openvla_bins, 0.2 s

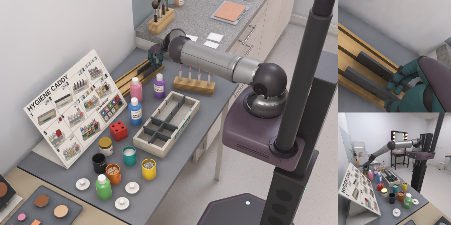R -63 -235 2079, -2 70 72, -76 -47 44, 13, tips 15 33 124, 24 61 125, 6 62 125, -10 40 66, -22 39 59. Base. Camera 1357, 0 -71 -71

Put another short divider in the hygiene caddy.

128 129 129 128 128 128 35 128 128 128 128 128 128 128 128 128 128 128 128 128 128 128 128 128 128
